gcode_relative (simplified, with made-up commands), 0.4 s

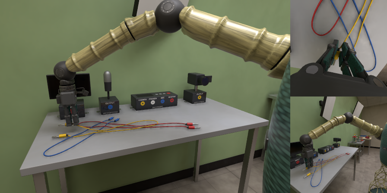R 923 53 55, 0 -3 -100, -80 60 -2, 14. Base. Camera 209 443 372, 58 -77 -26, -80 -60 0

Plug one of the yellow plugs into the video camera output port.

G91 G1 X-47.1 Y-87.0 Z28.1 A-1.4 B-3.1 C-10.4 S0.0
